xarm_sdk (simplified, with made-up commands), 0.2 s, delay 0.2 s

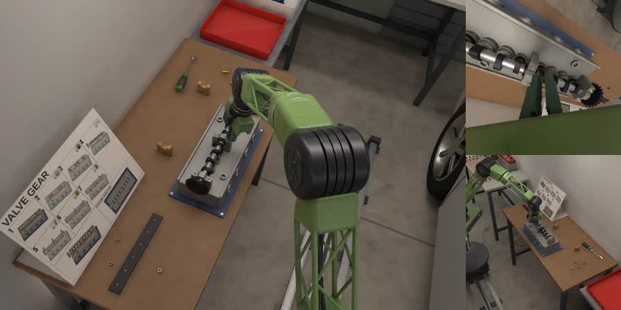R 891 -120 170, 1 14 -99, -100 7 0, 9. Base. Camera 194 300 1205, 50 -31 -81, -40 -91 11
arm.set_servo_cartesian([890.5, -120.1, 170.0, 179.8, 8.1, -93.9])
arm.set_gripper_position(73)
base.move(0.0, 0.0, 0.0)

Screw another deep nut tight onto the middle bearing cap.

arm.set_servo_cartesian([905.9, -130.3, 164.8, 180.1, 8.4, -113.8])
arm.set_gripper_position(1)
